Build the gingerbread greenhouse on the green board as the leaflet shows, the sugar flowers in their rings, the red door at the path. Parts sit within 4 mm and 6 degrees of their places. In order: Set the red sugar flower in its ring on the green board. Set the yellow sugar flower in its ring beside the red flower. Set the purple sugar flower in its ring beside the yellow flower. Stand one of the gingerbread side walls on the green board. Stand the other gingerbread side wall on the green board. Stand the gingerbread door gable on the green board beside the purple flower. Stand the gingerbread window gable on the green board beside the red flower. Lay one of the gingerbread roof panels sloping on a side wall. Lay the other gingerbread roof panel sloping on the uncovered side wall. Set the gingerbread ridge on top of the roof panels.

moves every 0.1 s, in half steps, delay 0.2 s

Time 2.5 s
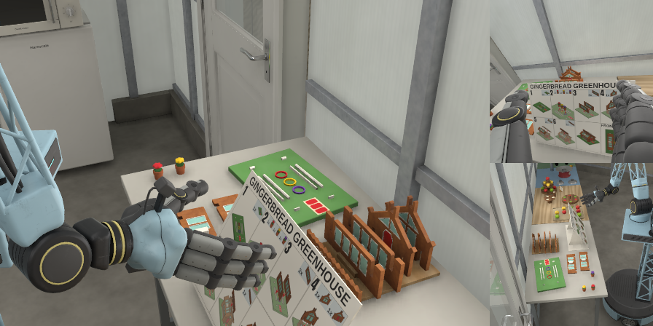C530 R487629427577530557552523418152t500408676i530590678m500590678r470590678e402498403

hold
Ri500503499r500503499
Ri500513494r500513494
Ri500520490r500520490
Ri500528483r500528483
Ri500522485r500522485
Ri500512491r500512491
Ri500506495r500506495
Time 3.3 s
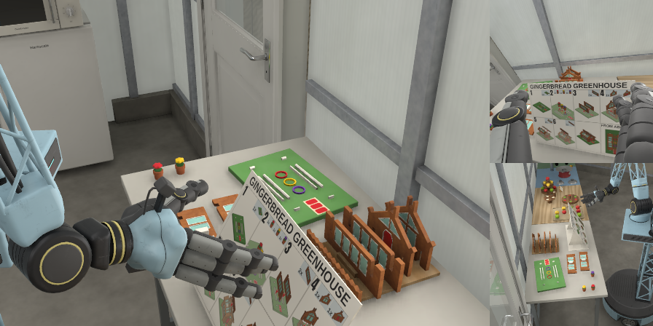C530 R487629427577530557552523418152t500407676i530615665m500590678r470615665e402498403

Ri500503497r500503497
hold
R503494502t500504500i500502498m500497500r500502498
R511484504t500507500m500493500
R528474516496496502500t500510500m500490500
R546470533492494507500t500510500m500490500
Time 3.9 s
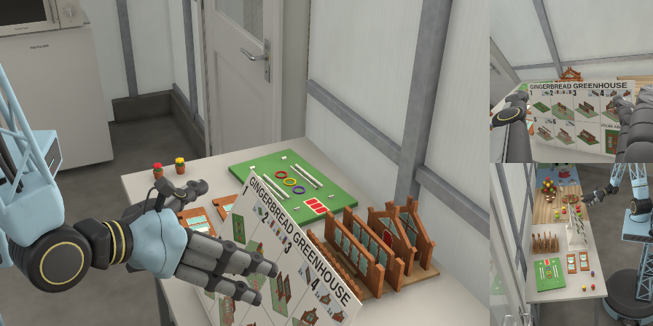C530 R488629427577530557552523418152t500408676i530621660m500589678r470621660e402498403

R561476555488492509500t500510499m500490499
R571486577485490510500t500508499m500490499
R572500592483488509500t500507500m500489500
R569510601483490509500t500506500m500489500
R561516608486492508500t500507500m500489500
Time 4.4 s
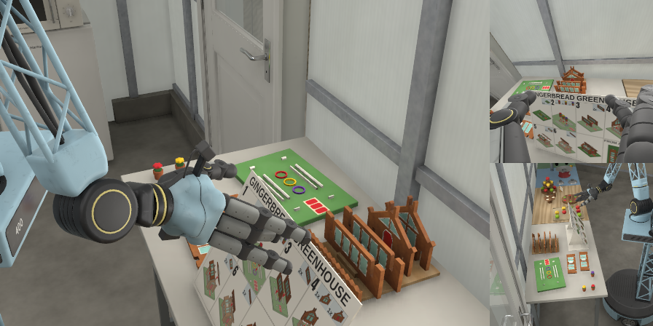C530 R501623439571539559556520419127t500423676i530622660m500573678r470622660e404492417

R553520613489492507500t500507500m500489500
R545522615489492507500t500508500m500489500
R537524617488494505500t500508499m500488500
R529524620489494503500t500509500m500488500e542510531
R520526622491494504500t500509500m500488500e544512532
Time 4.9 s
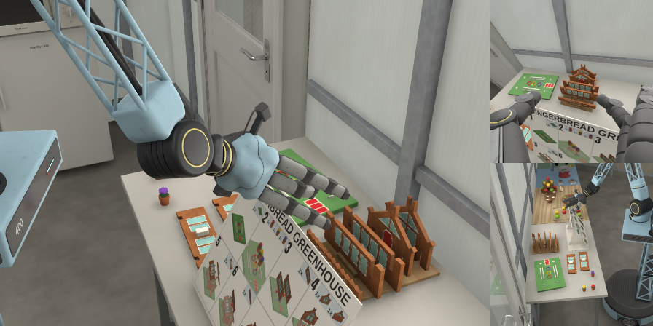C530 R515627465563550559561515422104t500431676i530622660m500558678r470622660e414493427

R512528620493494505500t500509500m500489500e544512541
R503530621491494504500t500509500m500495500e543510550
R491530617491496504500t500509500m500495500e539510549
R484528606494496503500t500510500m500496500e533510551
R479526598494496503500t500511500e527508557
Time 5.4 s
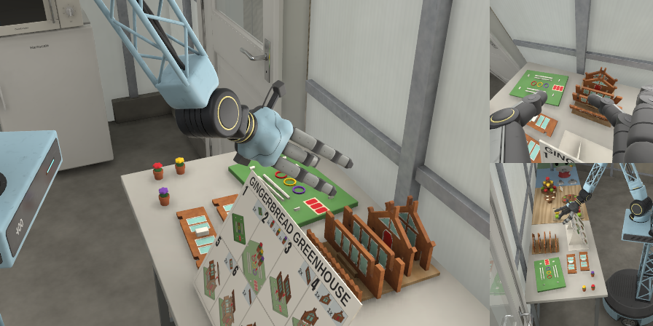C530 R521634497557558558565511425075t500443676i530622660m500541678r470622660e426496437

R474526594494496503500t500511500
R470526589494496503500t500503500i500502498m500493499r500502498
R466528584494496503500t500501500i500503497m500499500r500503497
R462528584494496503500t500502500
R460528583494496503500t500504499i500503497m500497499r500503497e509508569
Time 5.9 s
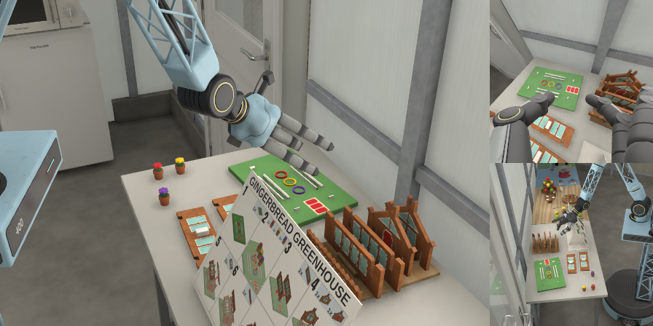C530 R516642525553563557568509427057t500457676i530622660m500537678r470622660e433498453

R459526576493496501500t500513498i500500499m500484496r500500499e505508565
R458526566495496502500t500503500i500504497m500502500r500504497e500506564
R458526561495496502500i500503497r500503497
R463522553495496502500i500503497r500503497e489502568
R467516541i500505496r500505496e480500567
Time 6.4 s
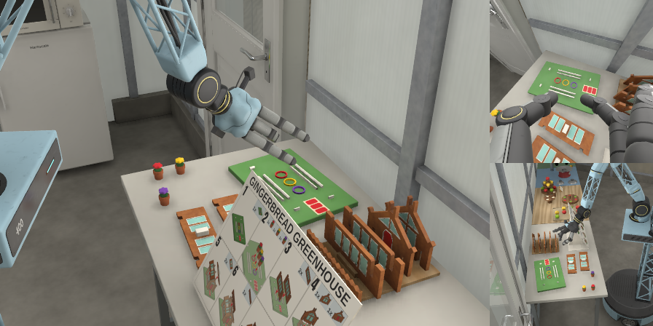C530 R504650548549568555571506429039t500464675i530619662m500526676r470619662e435500472

R469514535496498502500i500503497r500503497e474500566
R470516533496498502500i500506495r500506494e471502567
R470516536495498502500e469502567
R467516534495498502500r500505496e467504566
R465516533495498502500e464504567
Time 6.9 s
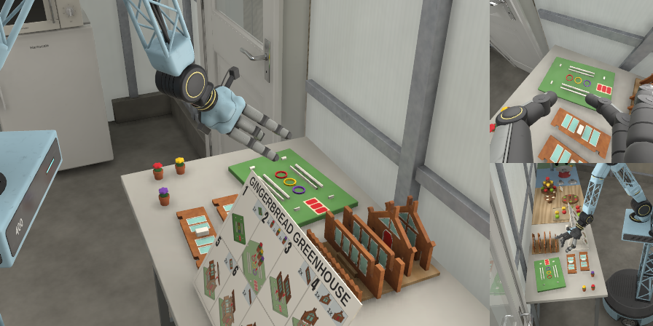C530 R495656559546571553572505431052t500462676i530620661m500536678r470619662e430501489

R463520532495498502500r500505496e464508567
R463520532496496500500r500504496e462510566
R461520533496496500500r500502498e459510564
R459520532495498502500e455512564
R456522533494498503500e452512565
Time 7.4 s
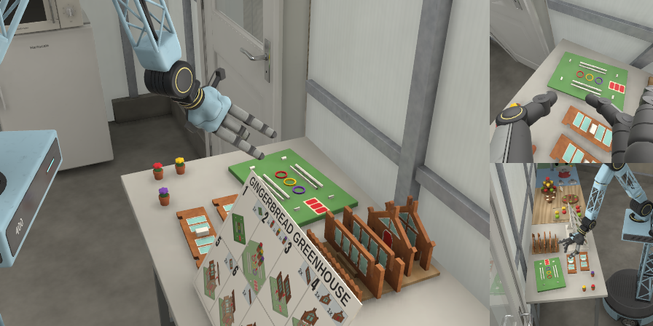C530 R486661568544574552574502433052t500461676i530624657m500536678r470623658e421502507

R455524534495496502500e451514562
R453524533495496502500e449516561
R449528533492496502500e444518562
R441530535492496502500e439520562
R438534536492494502500e438524561
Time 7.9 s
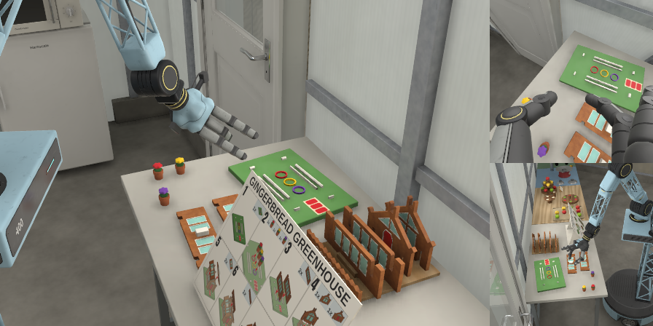C530 R474667577541577549577501436052t500461676i530624657m500536678r470624657e409506523

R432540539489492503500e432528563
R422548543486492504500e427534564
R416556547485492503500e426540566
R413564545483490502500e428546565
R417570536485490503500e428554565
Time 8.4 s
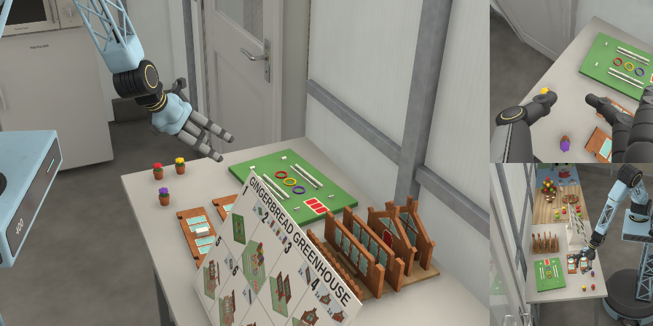C530 R456678588536582544580497441052t500461676i530624657m500536678r470624657e392513540

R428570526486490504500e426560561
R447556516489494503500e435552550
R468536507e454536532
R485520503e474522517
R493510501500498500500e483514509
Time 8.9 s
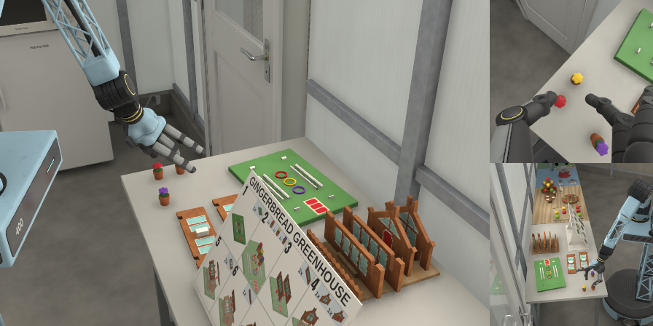C530 R436695596530589535585492448052t500461676i530624657m500536678r470624657e373527556

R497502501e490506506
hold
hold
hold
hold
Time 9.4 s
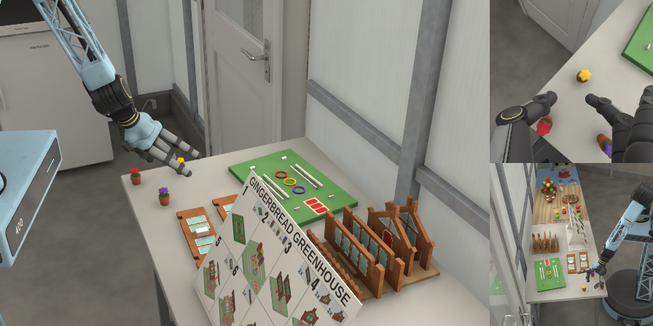C530 R434698596530589535585491449052t500461676i530624657m500536678r470624657e368531559

hold
R495490497500498500500
R487476495500496500500e484480484
R472458493500490500500e470464472
R456450489500484500500
R443462486500480500500
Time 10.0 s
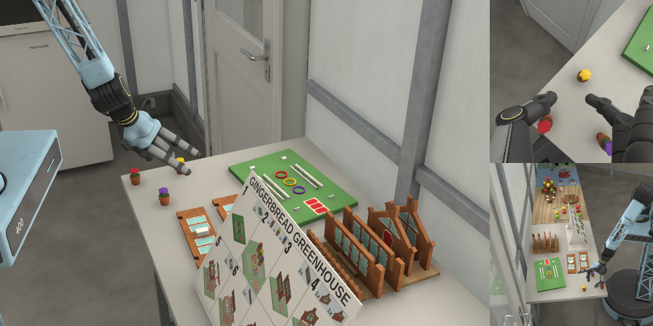C530 R433696596529589535586491450052t500461676i530624657m500536678r470624657e367529558

R438488483499476502500
R448522482497478501500
R462544481500482500500
R478542483500488500500
R490528490500494500500
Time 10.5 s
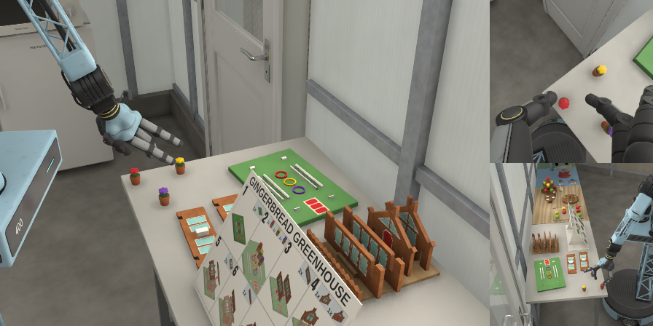C530 R419690592522589540594491467052t500461676i530624657m500536678r470624657e359523552

R498514492
R498508495
hold
hold
hold
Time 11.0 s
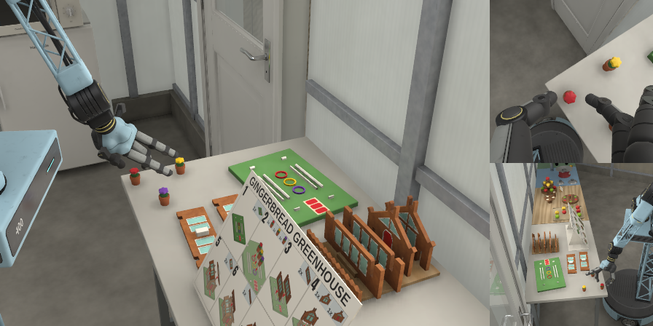C530 R415697590520589541596491472052t500461676i530624657m500536678r470624657e355530558

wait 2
R500508500t500504500m500497500
R502516501500498500500t500507500m500494500
R502526501t500510500m500490500
R502532501t500512500m500489500
R501532503t500511500m500489500
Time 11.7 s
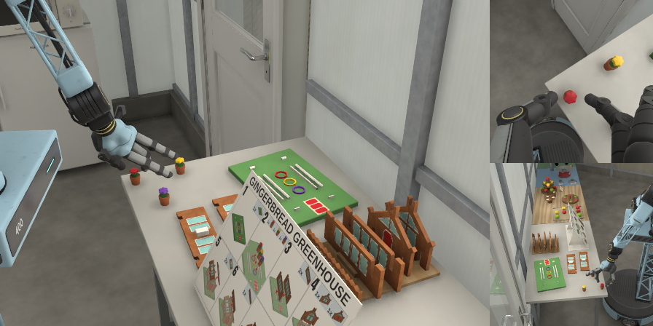C530 R415699590520589541596491473047t500464676i530624657m500534678r470624657e355532559

R500530500t500503499m500497499r500499501e507528520
R501522498t500505498i500496503m500493498r500494505e508520514
R501516498t500505499i500492506m500492498r500493506e501516510
R498508499i500492506r500492506e498510503
Rt500504499i500492506m500494499r500492506e499504502
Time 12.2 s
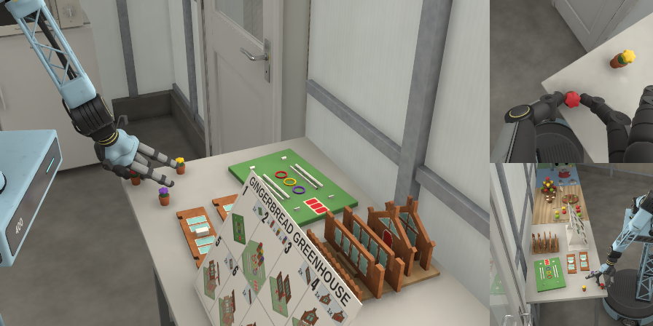C530 R416707590520589541596491473027t500474676i530623658m500524677r470623658e355539564

Rt500504499i500492506m500493498r500492506
Ri500492505r500492505
Ri500492505r500492505
Ri500492505r500493504
Ri500492504r500492504
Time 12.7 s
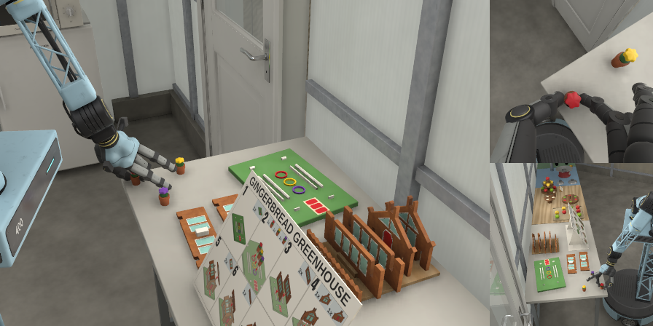C530 R416708590520589541596491473025t500476676i530610668m500523677r470611668e355540565

R500494500
R504482500
R520464502500498500500t500503499m500494499r500499501
R537450503500496500500t500502499i500504498m500496499r500503499
R566446501499492502500i500507497r500506497
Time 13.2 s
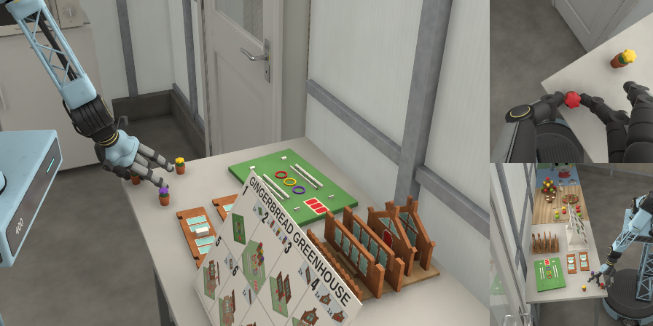C530 R416706590520589541596491473025t500475676i530600673m500523677r470601673e356539564

R591448501499488502500i500508496r500507496
R608458499500486500500e600470474
R614468498500484500500e597486479
R617476500500482500500t500504499e603494480
R625482499502482501500i500499501m500494498r500499500e609500479
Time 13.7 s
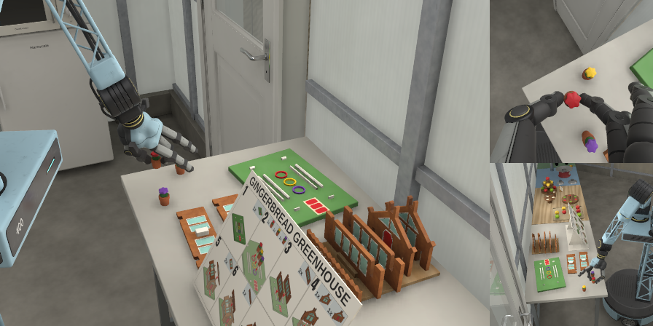C530 R435693591516589542598491481026t500475676i530607670m500523678r470607670e375527556

R626488498502484501500t500505499i500497502r500497502e604510483
R626490498500484500500i500495503m500493498r500496503e593520486
R625492499500484500500i500495503r500495503e586528491
R625496499500484500500i500495502e581536495
R625498499501482498500r500497502e577544498
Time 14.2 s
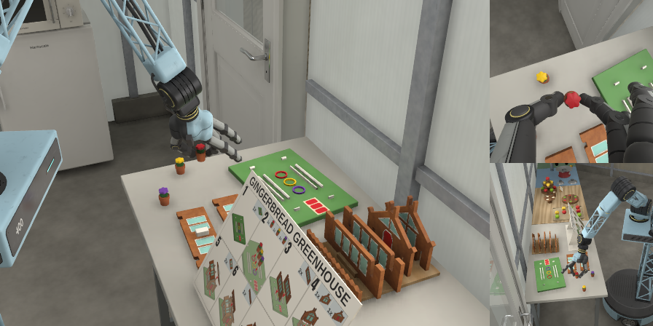C530 R467689591509589544600492497025t500475676i530606671m500523678r470606671e402528551

R624502501501482498500t500504499i500499500m500494498r500499500e576552500
R624504501500484500500m500493498r500499500e577556498
R624508501500486500500i500500501r500499500e578562496
R611514499503488499500m500494499e572564495
R594516500503490499500t500503499i500502499m500495499r500502499e563560494
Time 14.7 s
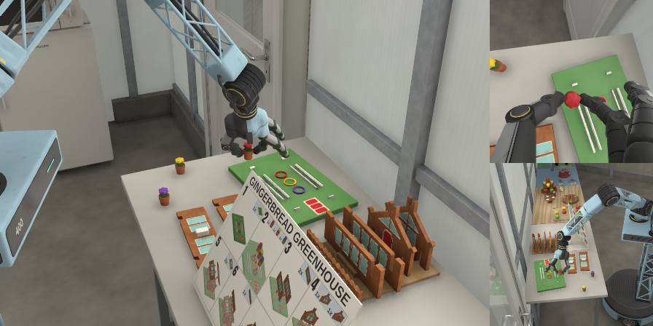C530 R501689591501590545599492514025t500475676i530601673m500523678r470601673e424541551

R564514500501494498500t500504499m500494498r500503499
R537510500501496498500m500493498
R518504501i500500499r500501500
R509502500t500503499i500502499m500496499r500501499
Ri500504498r500503498
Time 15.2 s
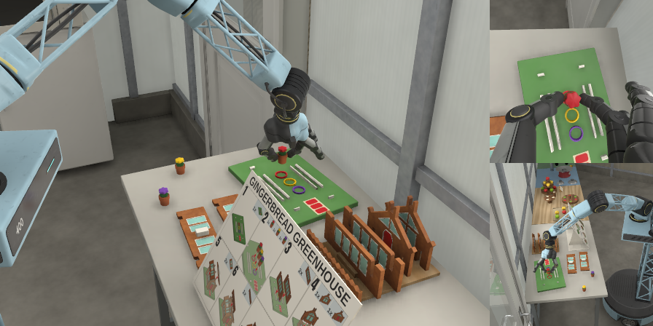C530 R522693591497589545597493522025t500475676i530603672m500523678r470604672e439555549

Ri500505497r500505497
R498498499501500498500i500504498
hold
Ri500502499r500502499
hold
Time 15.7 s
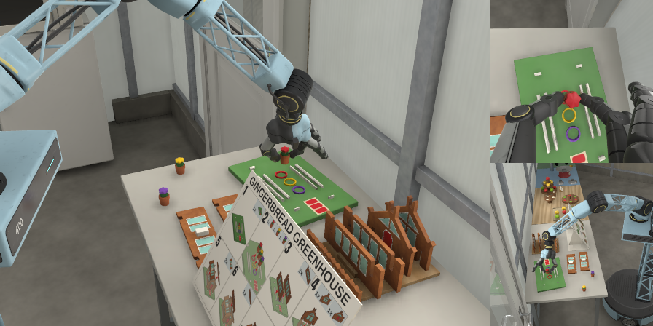C530 R524693591497589545597492522025t500475676i530607669m500523678r470608670e439555549

hold
R494506499
R489512496
R489520496501502503500
R490528497
R495534497e506522506
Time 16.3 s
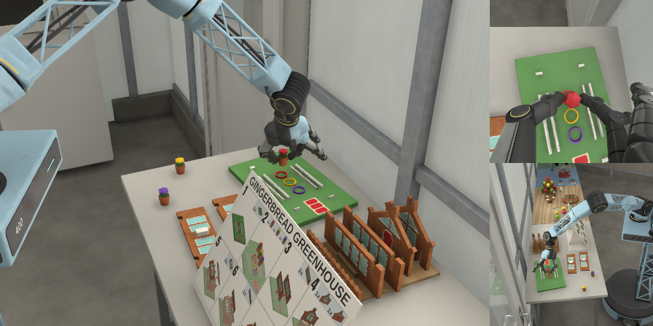C530 R522695591498589545597491522025t500475676i530609669m500523678r470610669e439555549

R498530499e505524507
R500524500
R500516500
hold
hold
